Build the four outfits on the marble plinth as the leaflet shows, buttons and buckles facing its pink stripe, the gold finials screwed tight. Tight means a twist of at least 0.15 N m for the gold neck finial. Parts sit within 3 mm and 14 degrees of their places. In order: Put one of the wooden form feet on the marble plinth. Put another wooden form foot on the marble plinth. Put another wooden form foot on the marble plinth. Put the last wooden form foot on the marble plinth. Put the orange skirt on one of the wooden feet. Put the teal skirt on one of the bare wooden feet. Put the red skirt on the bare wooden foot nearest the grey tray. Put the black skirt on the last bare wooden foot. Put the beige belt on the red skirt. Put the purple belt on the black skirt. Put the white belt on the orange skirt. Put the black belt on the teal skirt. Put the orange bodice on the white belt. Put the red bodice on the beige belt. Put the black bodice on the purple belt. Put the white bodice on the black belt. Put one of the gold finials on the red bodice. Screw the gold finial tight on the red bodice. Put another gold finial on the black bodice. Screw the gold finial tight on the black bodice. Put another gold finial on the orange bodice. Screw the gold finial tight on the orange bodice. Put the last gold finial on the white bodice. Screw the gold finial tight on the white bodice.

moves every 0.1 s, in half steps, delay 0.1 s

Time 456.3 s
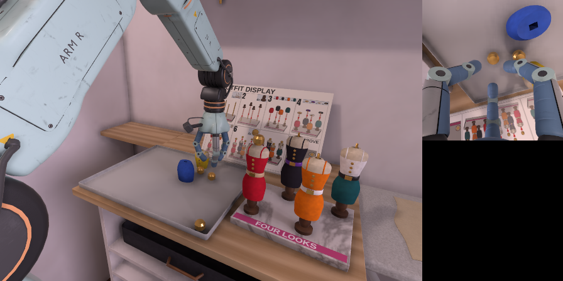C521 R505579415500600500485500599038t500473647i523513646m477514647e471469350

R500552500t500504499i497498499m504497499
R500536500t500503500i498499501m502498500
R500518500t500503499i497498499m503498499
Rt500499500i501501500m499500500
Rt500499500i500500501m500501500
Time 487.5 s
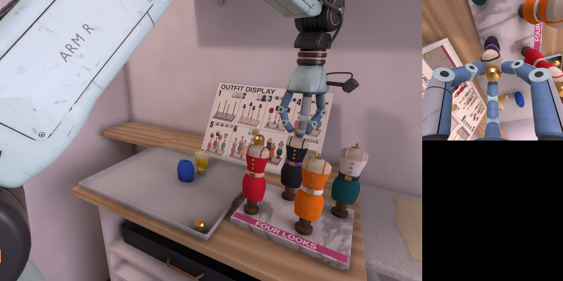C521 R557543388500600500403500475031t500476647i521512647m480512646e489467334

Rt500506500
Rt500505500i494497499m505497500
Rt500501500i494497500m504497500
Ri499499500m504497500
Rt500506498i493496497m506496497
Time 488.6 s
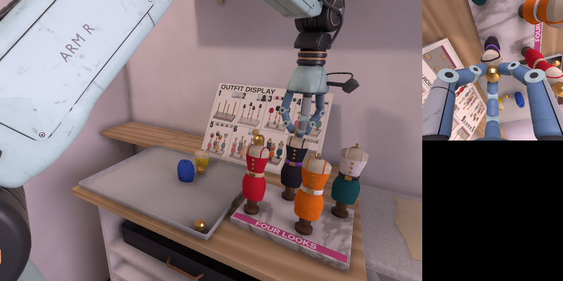C521 R557544388500600500402500478019t500483646i516509647m485509646e489467334

R500500502500598500500t500516492i479489487m519489488
R500500502500596500500t500518491i477488485m521487486
R500500502500598500500t500520489i474487483m523486484
R500500502500598498500t500521489i473486482m524485483
R500498502498598498500
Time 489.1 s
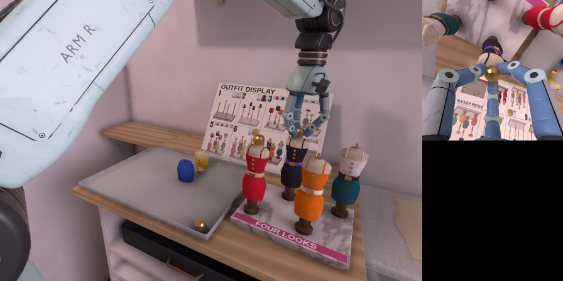C521 R557544388500600500423500564019t500483646i516508646m486509646e489467334

R500498502500598500500
R502500504500598500500
R502498502500596500500
R502498502500598498500
R502500502500598498500
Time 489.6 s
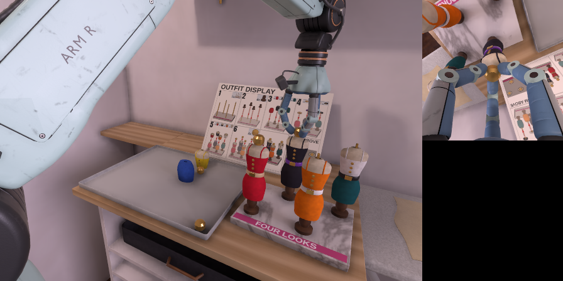C521 R557544388500600500505500600018t500483646i516508646m486508646e490468334

R502500502500596498500
R502498502500598500500
R502498502500600500500
R502500502500594498500
R502500502500570498500
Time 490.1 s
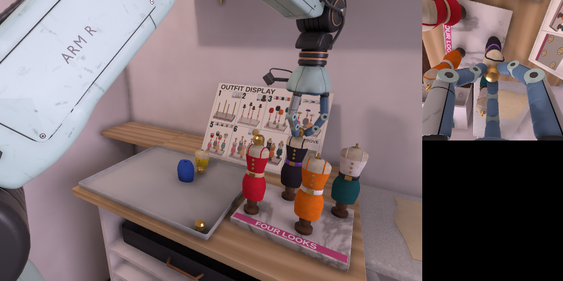C521 R557544388499600500583501556018t500482646i516507646m486508646e490468334

R502498502500546498500
R504498502500536500500i473488482m523486484
R504500502500534500500
R504500502500534498500
R502498502500534498500
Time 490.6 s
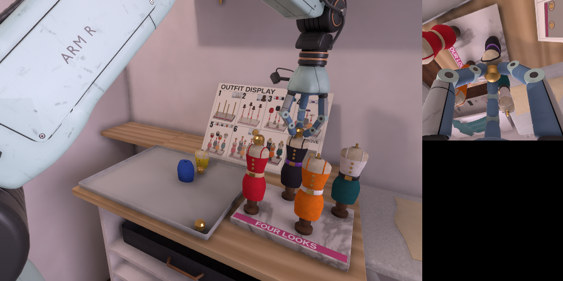C521 R557544387499600500599501517018t500482646i516507646m486508646e490468334

R502498502500534498500
R504498502500534498500
R504498502500534500500
R504500502500534500500
R504500502500526498500i473489483m523485484
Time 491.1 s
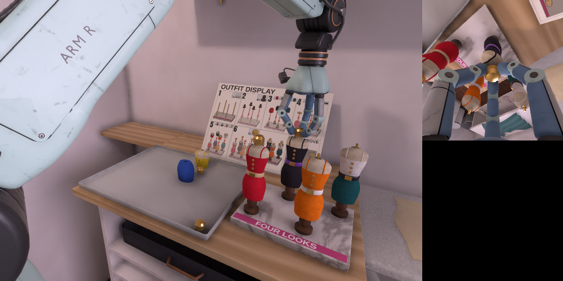C521 R557544387499600500599501485018t500482646i516507646m486509646e490468334

R504498502500516498500
R504498502500512498500
R504500502500512500500
R504498502500510500500
R504498502500512498500
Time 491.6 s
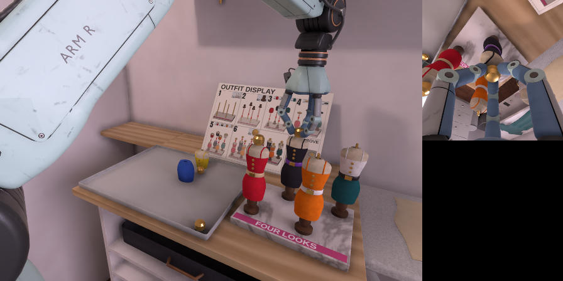C521 R557544387499600500595501470018t500482646i516507646m486509646e490467334

R504498502500512498500i472490483m522484484
R504498502500510500500
R504500502500512500500
R504500502500512498500
R504498502500512498500
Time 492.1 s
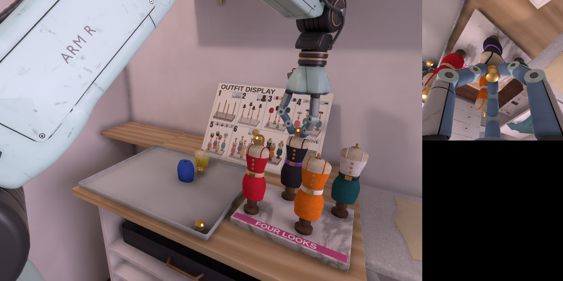C521 R557544387499600500592500460018t500482646i515508646m486509646e490468334

R504498502500514498500
R504500502500520500500
R504498502500528500500
R504498500500524498500
R504498500500516498500
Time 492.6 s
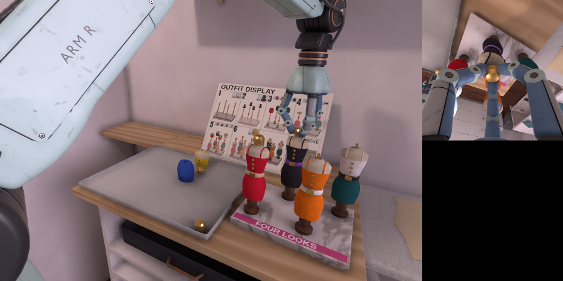C521 R557544387499600500583500444018t500482646i515508646m486509646e490468334

R504498502500514500500
R504500502500512500500t501521488m521482484
R502500500500494500500
hold
R502500500
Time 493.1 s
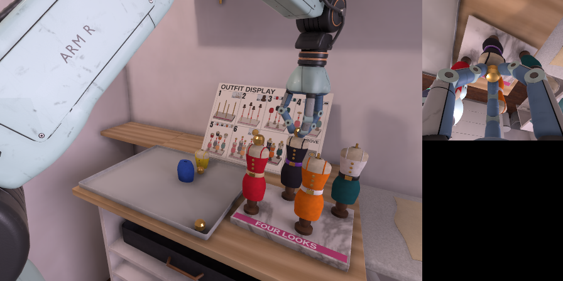C521 R557544387499600500580501440018t500483646i515509646m486509646e490467334

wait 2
Rt500512494i484493492m513490492
Rt500501500i498499500m501499500
Rt500498500i501501500m498501500
Rt500497500i503503500m497502500
Rt500493499i507505499m493504499
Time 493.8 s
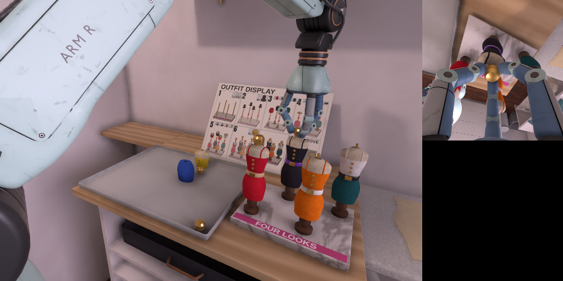C521 R557544387499600500580500441023t500480647i517509647m484510647e490467334

Rt500492500i507505500m492504500
Rt500495500i505503500m494503500
hold
hold
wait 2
R492482506500498500500
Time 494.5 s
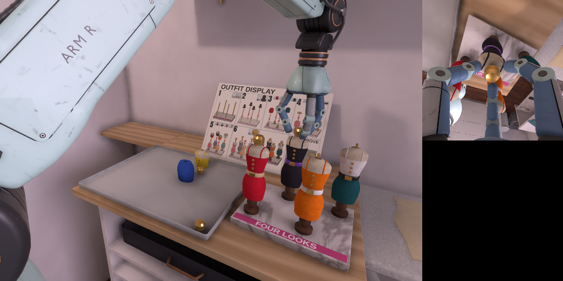C521 R557544387499600500580500440039t500473646i524514646m476514646e490467334

R477466513500494500500
R454460527500478500500
R434462540500462500500
R423470548500446500500
R423482546500436500500
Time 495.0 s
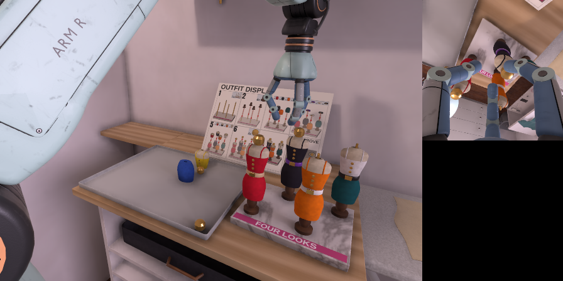C521 R548536393500600500589500454039t500473646i524514646m476514646e484464335

R425492546500432502500
R425500546500432502500
R425508544502432502500
R425514544502432502500
R429522544500432500500
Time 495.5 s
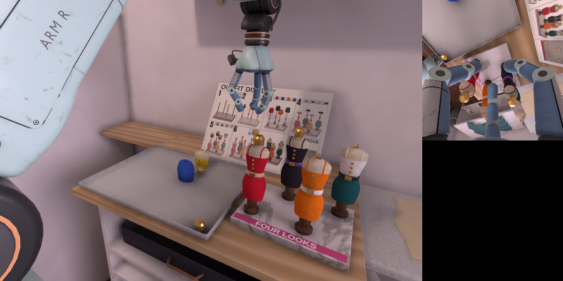C521 R527534406500600500599500516039t500473646i524514646m476514646e474461337

R432530542500432500500
R434538540500432502500
R438544539500432502500
R444554535502432502500
R450564531502432502500
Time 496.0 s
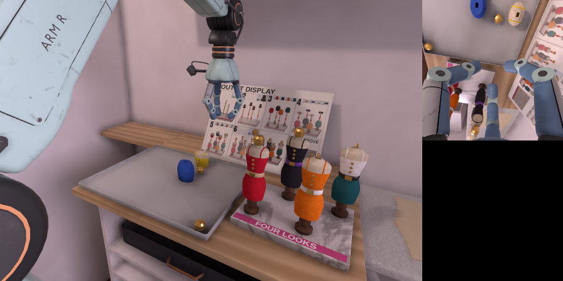C521 R508543417500600499569500573039t500473646i524514646m476514646e468462342

R454576527500432500500
R465582522500438500500
R475584515500454500500
R485580509502472500500
R494562504502488500500
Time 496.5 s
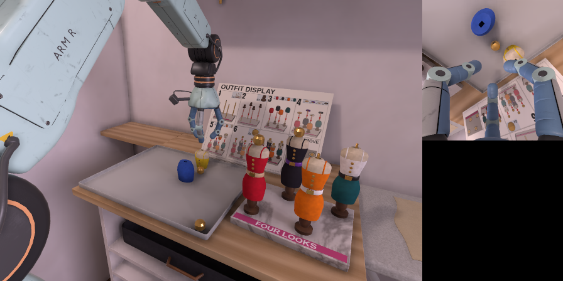C521 R497564424501600499518501598039t500473646i524514646m476514646e466467350

R498542500500496502500
R500520500
hold
hold
hold
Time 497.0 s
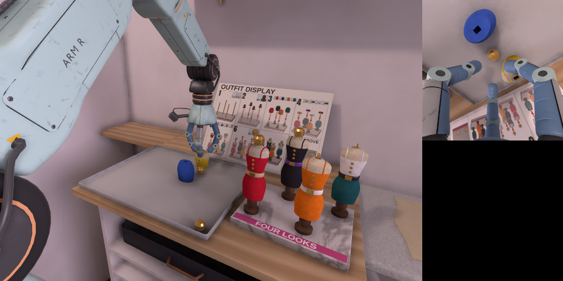C521 R496574424500600499512501599039t500473646i524514646m476514646e467471353

R500522500
R498546500502500500500
R498562500
R498564500t500503500i497498500m503498500
R498552498t500503499i496498499m503498499
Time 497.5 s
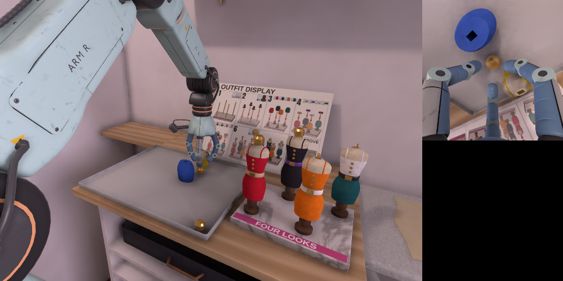C521 R496584424500600500512500599039t500473646i524514646m476514646e468474356

R500534500t500503500i497499500m503498500
R500516500t500503499i497498499m503499499
Rt500500501i500500501m500500501
R500500500500498498500t500502499i497498499m503499499
Rt500503501i497498501m502499501
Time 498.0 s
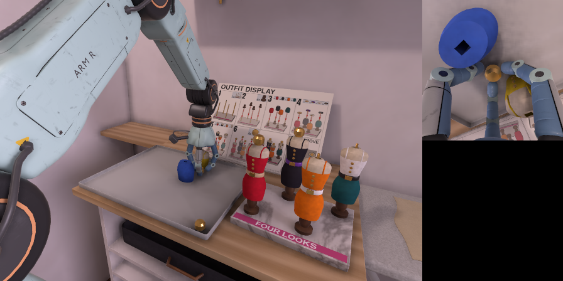C521 R496591424500600500512500599031t500476646i520512646m480512646e469477359

R500500500500500500500t500504500i496498500m503498500
Rt500503501i497498501m502498501
Rt500505500i496497500m503498500
Rt500500499i500499500m504498500
Rt500499499i501500499m504498500
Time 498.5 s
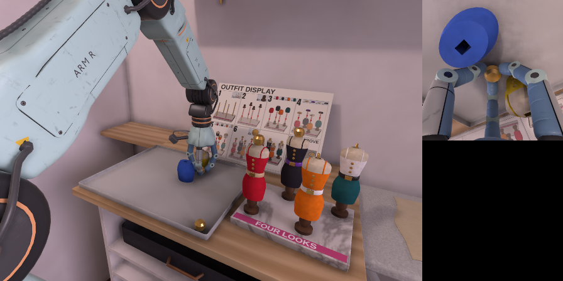C521 R496591424500600500511500599022t500481647i516510647m483510647e468477359

Rt500504498i495497497m503498498
Rt500509498i490495496m506496497
Rt500508498i491495497m504497497
Ri491494497m506496497
Ri492494496m507496496
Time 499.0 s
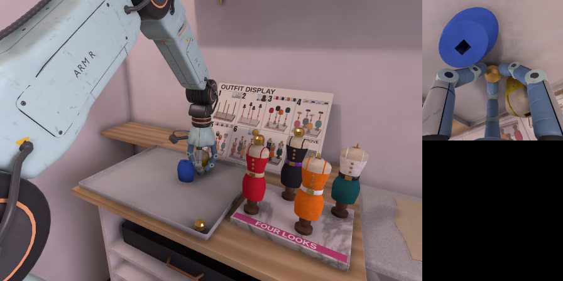C521 R496591424500600500511500599021t500482647i515510647m484509646e469477359

hold
hold
R500478500
R502452496500498500500
R511426485500490500500
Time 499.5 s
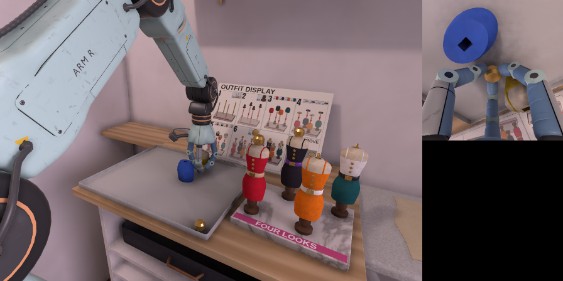C521 R496588424500600500511500599020t500482647i515509647m484509646e468476358

R522410473500480500500
R532408464500468500500t500507497i492494496
R541412454498456500500t500508497i491493495m508495496
R547418447498446500500t500509496i490492494m509495496
R549424445498442502500i489492494m510495495
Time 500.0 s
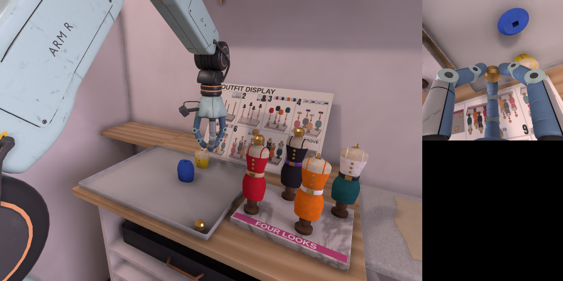C521 R504564415501600501482499598020t500482647i515509647m484509646e467465346

R553430441498442502500
R556434437498442500500
R558438433498442500500
R560442431500442500500
R562446431500440500500
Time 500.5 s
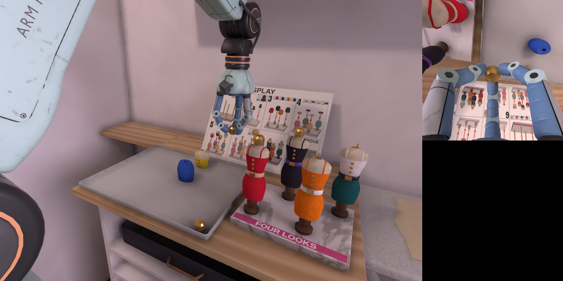C521 R519545397500600501433500574020t500482647i515509647m484509646e468456332

R562452429498440500500
R564456427498440500500
R566460426498440500500
R568464424498442498500
R568472424500444498500
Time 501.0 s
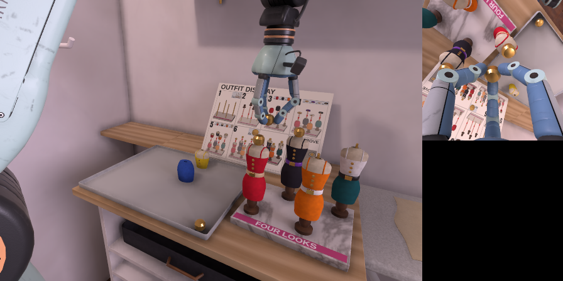C521 R537533377500600500404500527020t500482647i515509647m484509646e471453323

R568484424500450500500
R566498424498460500500
R554520439498474500500m509494496
R539536456498484500500
R521542477t500508497i491493496m507495497
